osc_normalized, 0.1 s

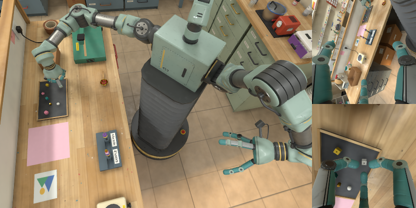R 404 -559 38, 0 0 -100, -60 80 0, 26, tips 0 -21 133, 18 10 132, -19 11 132. L 329 351 382, 38 -79 -49, -89 -18 -41, 142, tips 0 82 147, 71 -41 147, -71 -41 147. Base. Camera 660 190 1037, -44 -19 -88, -57 81 11

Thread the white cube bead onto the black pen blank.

[0.000, 0.000, 0.000, 0.000, 0.000, 0.000, 0.63, 0.000, 0.000, 0.000, 0.000, 0.000, 0.000, 0.000, 0.000, 0.000, 0.000, 0.000, 0.000, 0.000, 0.000, 0.000, -1.00, 0.000, 0.000, 0.000, 0.000, 0.000, 0.000, 0.000, 0.000, 0.000, 0.000, 0.000, 0.000]
